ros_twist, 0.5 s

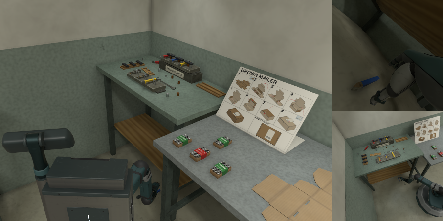R 661 -208 55, 45 -21 -87, 83 -26 50, 65, tips 16 -7 124, 15 102 125, 6 43 74. Base. Camera -716 -226 1536, 87 -2 -50, 1 -100 4

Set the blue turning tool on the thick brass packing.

twist: {linear: {x: 0.008, y: 0.009, z: -0.004}, angular: {x: -0.22, y: 0.31, z: 0.20}}
gripper: {position: 0.035}
thumb: {thumb_x: 0.000, thumb_y: 0.014, thumb_z: 0.001}
index: {index_x: -0.001, index_y: -0.021, index_z: 0.000}
middle: {middle_x: 0.000, middle_y: 0.000, middle_z: 0.000}
cmd_vel: {linear: {x: 0.000, y: 0.000}, angular: {z: 0.000}}
